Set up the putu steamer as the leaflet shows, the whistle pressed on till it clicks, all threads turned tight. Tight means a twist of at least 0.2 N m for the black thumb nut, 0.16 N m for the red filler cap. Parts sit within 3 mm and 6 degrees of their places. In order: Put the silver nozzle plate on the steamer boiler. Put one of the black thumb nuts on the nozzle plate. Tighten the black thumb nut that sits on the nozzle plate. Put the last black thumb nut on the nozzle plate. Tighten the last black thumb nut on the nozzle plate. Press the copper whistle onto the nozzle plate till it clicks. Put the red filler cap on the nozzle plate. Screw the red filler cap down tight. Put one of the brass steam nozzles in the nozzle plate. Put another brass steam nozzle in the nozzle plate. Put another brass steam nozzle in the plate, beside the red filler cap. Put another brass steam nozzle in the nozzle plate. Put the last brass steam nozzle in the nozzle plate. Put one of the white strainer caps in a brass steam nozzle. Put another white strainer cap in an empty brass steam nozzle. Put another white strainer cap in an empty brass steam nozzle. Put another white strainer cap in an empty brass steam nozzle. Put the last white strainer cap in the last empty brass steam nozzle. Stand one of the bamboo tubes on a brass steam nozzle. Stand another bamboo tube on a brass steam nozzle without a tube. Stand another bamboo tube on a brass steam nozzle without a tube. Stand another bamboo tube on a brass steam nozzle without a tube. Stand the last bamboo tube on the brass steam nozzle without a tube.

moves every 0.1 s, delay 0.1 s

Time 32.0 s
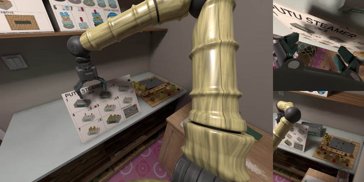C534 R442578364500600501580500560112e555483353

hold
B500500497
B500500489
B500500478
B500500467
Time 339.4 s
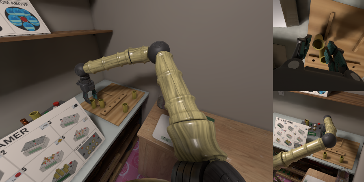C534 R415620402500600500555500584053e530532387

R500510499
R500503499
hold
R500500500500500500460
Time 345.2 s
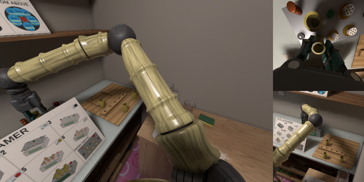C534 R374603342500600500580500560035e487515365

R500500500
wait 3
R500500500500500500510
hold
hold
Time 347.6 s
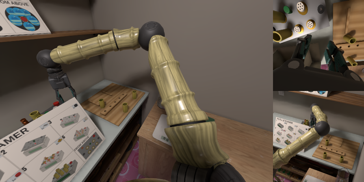C534 R404592373500600500580500560053e521513377

R535507536e535509510
R534511536e533511510
R533516535e531513510
R532521533e529514509
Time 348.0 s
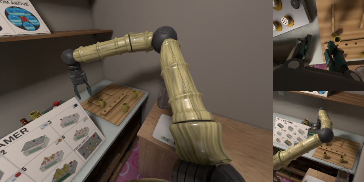C534 R419597389500600500580500560053e536518381

R531526531e526516509
R528528528e523517508
R521529521e516515507
R512526513e509513506
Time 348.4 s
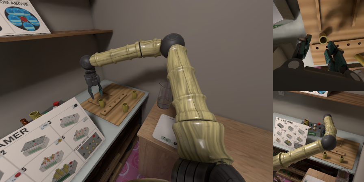C534 R430607400500600500580500560053e545524384

R505515505
hold
R500499500
hold
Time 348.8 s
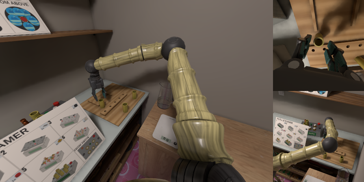C534 R432613402500600500580500560053e547528386

hold
hold
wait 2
R500513499
R500525499
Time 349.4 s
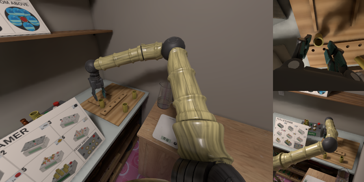C534 R432615403500600500580500560053e547528386

R500526499
R500520499e499510504
R500510499
hold
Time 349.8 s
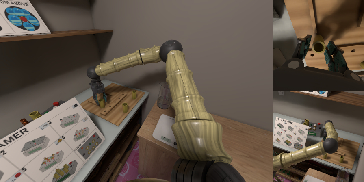C534 R432624402500600500580500561053e546532388

hold
R500500499500500500460
R500500499500500500460
R500500500500500500460
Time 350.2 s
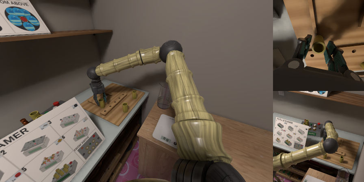C534 R432624402500600500580500561036e546532388

R500499500500500500464
hold
hold
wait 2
R499489500
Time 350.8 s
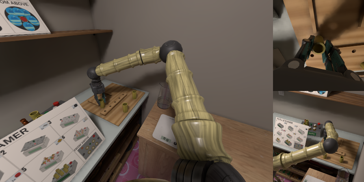C534 R432624402500600500580500561035e546532388

R499477500
R499466499e504486494
R496460497e502486494
R487458494e493484493
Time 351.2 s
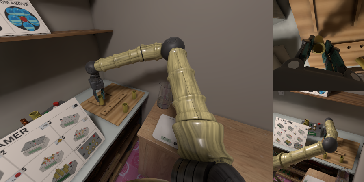C534 R432610402500600500580500560035e547526385

R476461490e482483492
R465471484e470486493
R458482480e462489493
R455491479e458493493
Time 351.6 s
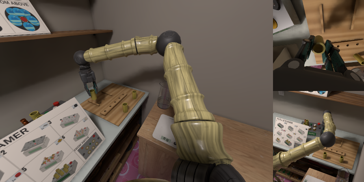C534 R418597396501600500580500561035e535520382

R454494479e458496493
R455494479e458497492
R454494478e457497490
R454494478e457498488
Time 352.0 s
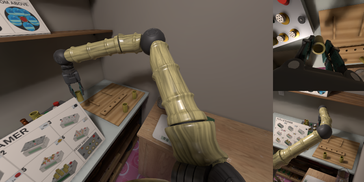C534 R398595386501600500580500560035e515519378

R454495479e457500487
R455495479e458501486
R455495479e459502485
R459497481e463504485
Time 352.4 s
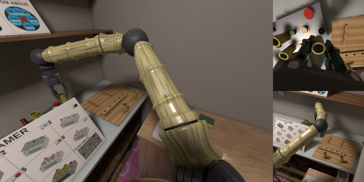C534 R378592377501600500580500560035e496519372

R467502484e469506488
R478507490
R489509495
R496507498
